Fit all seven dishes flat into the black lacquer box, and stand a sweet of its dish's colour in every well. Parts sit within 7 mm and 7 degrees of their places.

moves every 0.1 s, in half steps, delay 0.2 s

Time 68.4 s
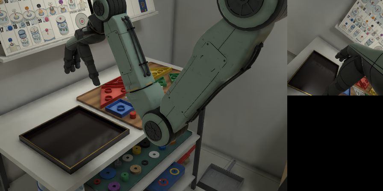C529 R457604472500600500426500567115t519487648i527625649m505626650r484626645e520616422

hold
Rm500498500
Ri497500500m500477498r500488501
Ri495500500m501448482r500451492
Ri493500499m502435455r502429465
Rm502452449r503438437
Rm502478463r503470443
Rm501495485
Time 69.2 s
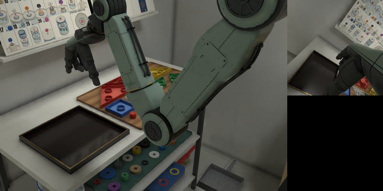C529 R457604472500600500426500567087t519487648i521623649m506564620r484564626e520616422

Rm501498492r500500491
Rm500500494r500500498
B500500498
Rm500500498 B500500494
B500500488
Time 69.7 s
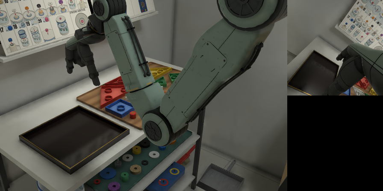C529 R457604472500600500426500567081t520487647i520621650m508553591r486548580e520616422

B500500482
B500500476
R502500501 B500500471
B500500466
B500500460
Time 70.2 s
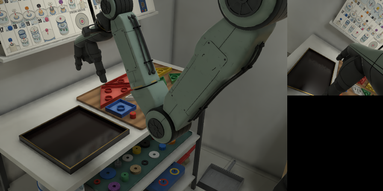C529 R463604480500600500430500572081t520487647i520621650m508552590r486548580e522616424

B500500456
R502500501 B500500452
B500500448
B500500444
B500500441
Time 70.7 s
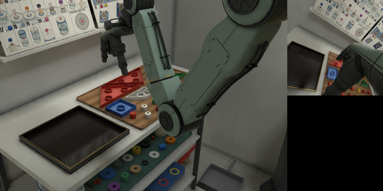C529 R482604496500600500443500582081t520487647i520621650m508552590r486548580e531616431

B500500438
B500500436
R502500501 B500500434
B500500433
B500500432
